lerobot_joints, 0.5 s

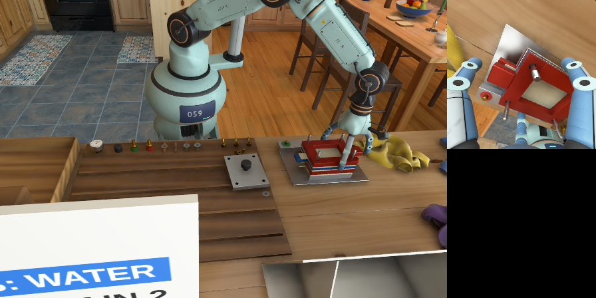R joints -33 48 73 -5 52 141, 499 336 77, -1 0 -100, -26 -97 0, 142, tips 0 -79 147, 69 40 146, -69 39 147. Torso joints 279. Base. Camera 1040 -329 681, -70 32 -63, 38 92 5
{"j1.pos": -32.9, "j2.pos": 48.1, "j3.pos": 73.3, "j4.pos": -5.0, "j5.pos": 52.4, "j6.pos": 140.7, "grip.pos": 100, "thumb_x.pos": 0.0, "thumb_y.pos": -78.9, "thumb_z.pos": 146.6, "index_x.pos": 68.6, "index_y.pos": 39.7, "index_z.pos": 146.4, "middle_x.pos": -68.9, "middle_y.pos": 39.5, "middle_z.pos": 146.7, "t1.pos": 278.6, "forward.pos": 0.0, "left.pos": 0.0, "turn_left.pos": 0.0}

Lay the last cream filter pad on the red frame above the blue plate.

{"j1.pos": -32.3, "j2.pos": 41.7, "j3.pos": 75.0, "j4.pos": -4.6, "j5.pos": 57.0, "j6.pos": 138.1, "grip.pos": 100, "thumb_x.pos": 0.0, "thumb_y.pos": -78.8, "thumb_z.pos": 146.6, "index_x.pos": 68.5, "index_y.pos": 39.9, "index_z.pos": 146.3, "middle_x.pos": -68.9, "middle_y.pos": 39.6, "middle_z.pos": 146.6, "t1.pos": 278.6, "forward.pos": -0.3, "left.pos": 0.0, "turn_left.pos": 0.0}
